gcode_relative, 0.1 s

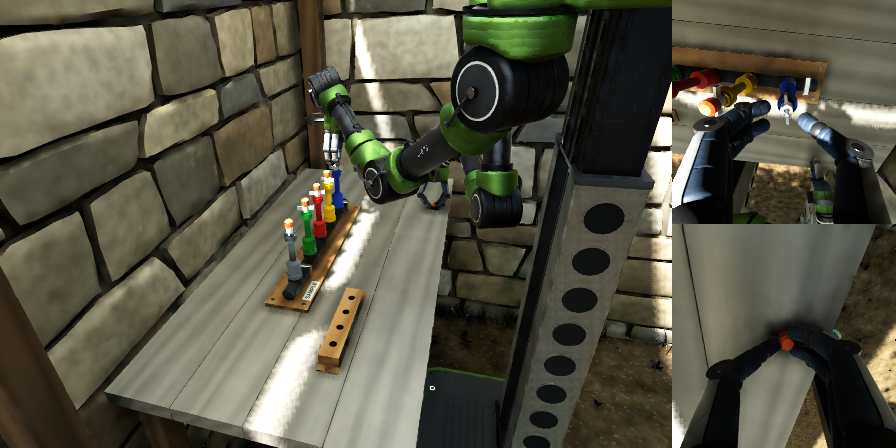R 211 -403 817, 0 0 -100, -97 -26 0, 7, tips 0 -12 144, 12 13 147, -12 12 146. L 496 -267 1013, 1 5 -100, 0 -100 -5, 30, tips 0 24 145, 12 -23 146, -12 -23 146. Base. Camera 133 889 1476, 27 -83 -50, -96 -28 -5

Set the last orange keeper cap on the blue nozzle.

T1 G91 G1 X0.0 Y-0.1 Z7.9 A0.0 B0.0 C0.0 S0.0
T2 G91 G1 X2.9 Y18.5 Z11.6 A-0.1 B-0.1 C1.0 S30.1
